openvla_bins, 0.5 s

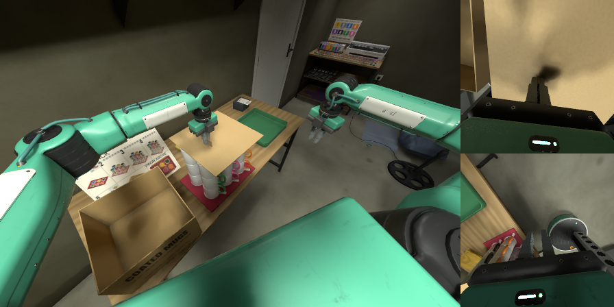R 348 -63 639, 0 66 75, 51 65 -57, 17. L -104 -54 673, 0 67 74, 67 -55 50, 2. Base. Head -22 48. Camera 802, 0 -67 -75

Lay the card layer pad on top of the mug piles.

128 128 128 128 128 128 40 128 130 131 128 128 128 0 128 128 128 128 128
